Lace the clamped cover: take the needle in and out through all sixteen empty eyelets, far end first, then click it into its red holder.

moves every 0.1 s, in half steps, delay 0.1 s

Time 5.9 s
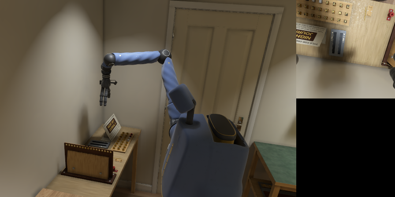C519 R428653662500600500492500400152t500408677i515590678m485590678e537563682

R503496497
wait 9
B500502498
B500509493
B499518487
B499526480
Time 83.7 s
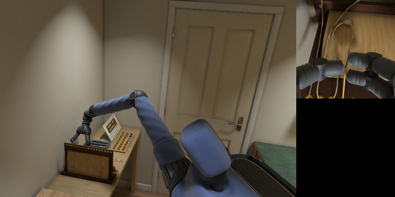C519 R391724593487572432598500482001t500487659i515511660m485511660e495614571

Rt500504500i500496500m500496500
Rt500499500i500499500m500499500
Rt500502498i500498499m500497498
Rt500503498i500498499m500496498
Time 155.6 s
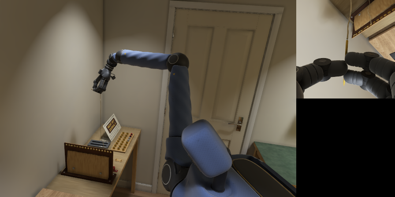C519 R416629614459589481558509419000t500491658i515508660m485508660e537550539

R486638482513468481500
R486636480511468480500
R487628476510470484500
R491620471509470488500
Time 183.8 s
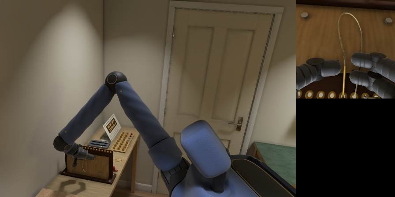C519 R411723565513571569402500518013t500482659i515517660m485517660e465579533

hold
hold
hold
hold
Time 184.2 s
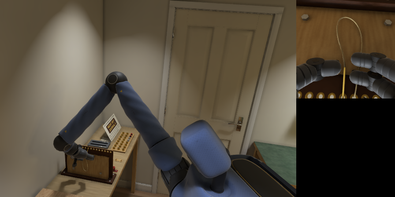C519 R411723565513572568402500518013t500482659i515517660m485517660e465579533

Rt500501500i500499500m500499500
R504498499t500505500i500495500m500495500
R506498501
Rt500504500i500495500m500495500
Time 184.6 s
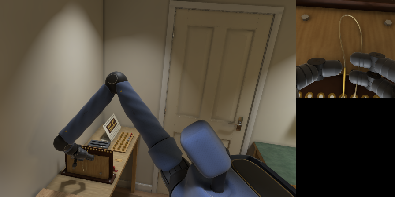C519 R411723565513572568402500518006t500485659i515514660m485514660e466579533

Rt500504500i500495500m500495500
Ri500495500m500495500
Rt500504500i500495500m500495500
Rt500500499i500499499m500499499
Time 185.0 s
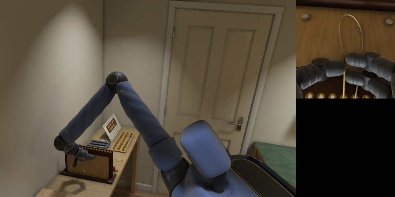C519 R411723565513572568402500518000t500489659i515508660m485509661e466579533

Rt500502498i500498499m500497498
Rt500503498i500498499
hold
Rm500497499
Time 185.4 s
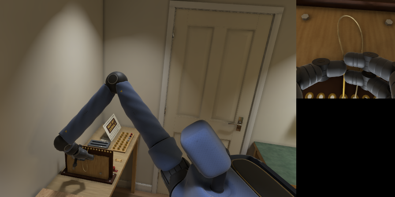C519 R411723565513572568402500518000t500490658i515506659m485509660e466579533

hold
R501488494502500500500
R500480490506500500500
R501472496511500499500
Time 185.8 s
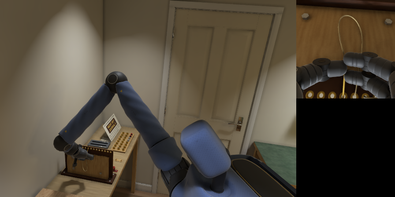C519 R411721564513570570402500518000t500491658i515506659m485508660e465578531

R504468509513500497500t500502499
R506466518513500497500m500496498
R507468522515500498500t500502499i500499500
R508472525515500498500m500496498
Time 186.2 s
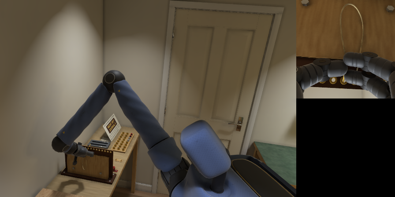C519 R411715568514563576402500518000t500491658i515506659m485509661e462576527

R506478524513500499500m500497498
R506488516
R504492509t500501500i500501500
R503494503m500498499
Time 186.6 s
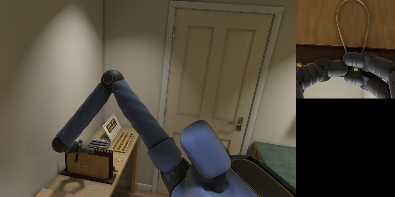C519 R412712572514559579402500518000t500492658i515506659m485508660e461575525

hold
Ri500499500
Ri500499500
hold
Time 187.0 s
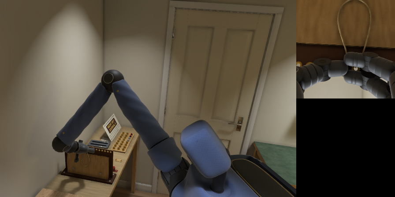C519 R412712572514559580402500518000t500492658i515506659m485508660e462575526

Rm500498499
hold
hold
Rt500498500i500502500m500501499
Rt500493501i500507501m500505500
